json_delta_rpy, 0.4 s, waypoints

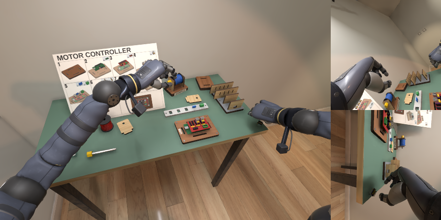R 475 -513 54, 43 -53 -74, 76 65 -2, 18, tips 14 24 125, 15 70 126, 7 43 74, -10 40 66, -22 39 60. L 563 -146 242, 35 -68 -65, -29 57 -76, 5, tips 15 -32 124, 15 -62 126, 6 -44 74, -10 -40 66, -21 -39 60. Base. Head -14 46. Camera 129 -19 558, 68 -16 -71, -23 -97 0

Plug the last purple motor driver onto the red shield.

{"right": {"position": {"x": -15.3, "y": 6.2, "z": -8.6}, "rotation": {"roll": -21.7, "pitch": -17.7, "yaw": -1.3}, "thumb": {"thumb_x": 0.1, "thumb_y": 0.0, "thumb_z": 0.0}, "index": {"index_x": -0.1, "index_y": 0.1, "index_z": 0.0}, "middle": {"middle_x": 0.0, "middle_y": 0.0, "middle_z": 0.1}, "ring": {"ring_x": 0.0, "ring_y": -0.1, "ring_z": 0.0}, "little": {"little_x": 0.7, "little_y": 0.1, "little_z": -0.5}}, "left": {"position": {"x": 0.0, "y": 0.1, "z": 0.0}, "grip": 0.06, "thumb": {"thumb_x": 0.0, "thumb_y": 0.1, "thumb_z": 0.0}, "index": {"index_x": -0.1, "index_y": 0.2, "index_z": -0.1}, "middle": {"middle_x": -0.1, "middle_y": 0.8, "middle_z": -0.1}, "ring": {"ring_x": 0.0, "ring_y": 0.0, "ring_z": 0.2}, "little": {"little_x": 0.2, "little_y": -0.1, "little_z": 0.1}}}
